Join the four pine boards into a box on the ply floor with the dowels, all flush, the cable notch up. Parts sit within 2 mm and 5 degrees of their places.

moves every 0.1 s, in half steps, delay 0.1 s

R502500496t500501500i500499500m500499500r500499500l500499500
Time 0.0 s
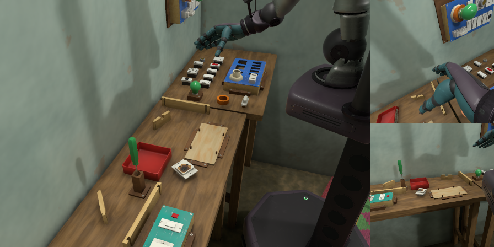C537 R518605499432559456446502584096t515488623i521606624m504606625r487607622l472604602e614504466

R499510498503506500500t500512501i500488501m500488500r500488500l500491505
R493524500504516499500t500512501i500486501l500492504
R487544502508528497500t500514501i500487500m500488500r500489500
R481560501510536493500t500513500i500488500m500488500r500488500l501489503e398520518
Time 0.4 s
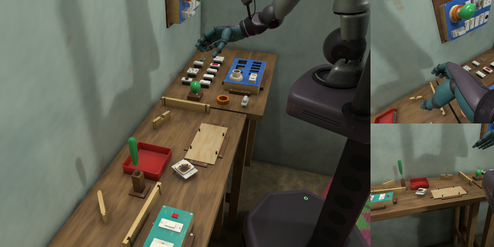C537 R517608500430560462452500588077t515501624i521591625m504594625r488595622l472594607e610504468

R480572502511542492500t500512500i500488500m500488500r500488500l500487502e374528501
R478580503512548489500t500512500i500488500m500488500r500489500l500488501e354538483
R476584504514554488500t500511500i500488500m500488500r500488500l500493499
R475588506514558485500t500510500i500493500m500488500r500488500l500492499
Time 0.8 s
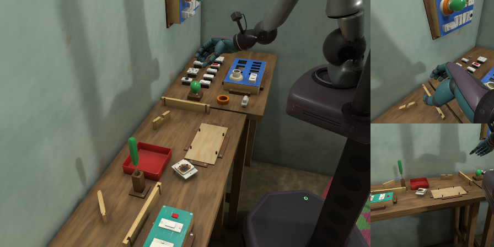C537 R513620502426565483475497597046t515516625i521576625m504579625r488579622l473579610e593508465

R472592505514560485500t500508500i500495500m500495500r500495500l500497500
R472592505511560485500t500502500i500497500m500495500r500495500l500496500
R473586504510554486500t500499500i500499500m500499500l500497500
R478572503506546488500t501508498i500495499m500496499
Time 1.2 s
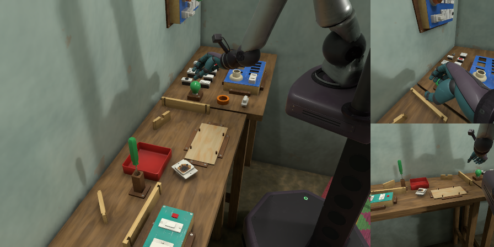C537 R508634505431572512506490599034t515522625i521571625m504571625r488571622l473574609e572519454

R485554503505536489500t500503500i500499500m500499500
R491540501503526493500t500510498i500495499m500497499
R497532500t499497501i500502501m500501501
R500526500m500501500
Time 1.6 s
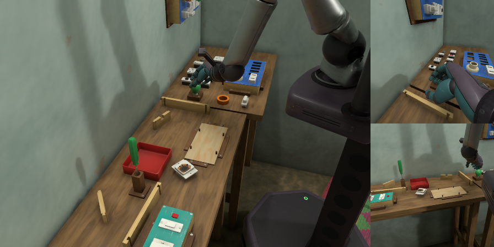C537 R505642505437574524522487597024t515529623i521567625m504569625r488570622l473572609e563526449

R502518499t500495501
Ri500501500
R504506499
hold
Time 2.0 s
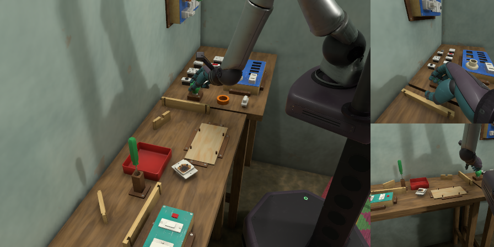C537 R505644505438574525523487596031t515524624i521570626m504570625r488570622l473572609e561528449

R504502499
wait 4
R506502498
hold
hold
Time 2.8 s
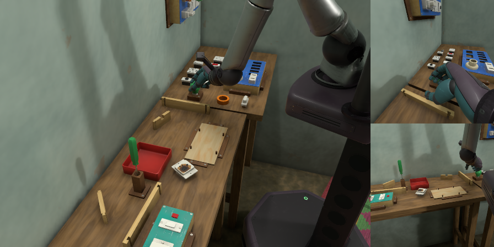C537 R506644506438574525523487596031t515524624i521570626m504570625r488570622l473572609e561528449

hold
R494512492
R485524489
R476538483
R471550483
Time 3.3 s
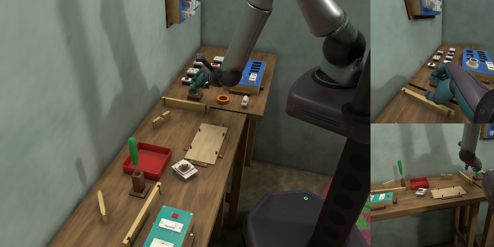C537 R504647505438574525523487597031t515524624i521570626m504570625r488570622l473572609e559531448

R474558487
R479562491
R484560494
R490554497
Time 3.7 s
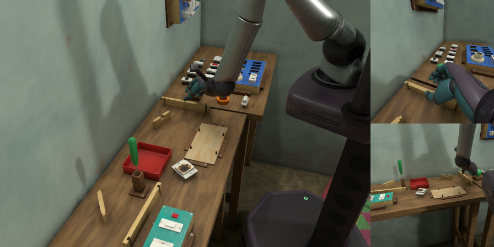C537 R500656503438574525523487596031t515524624i521570626m504570625r488570622l473572609e552539447

R494542499
R498530501
R500518500
hold
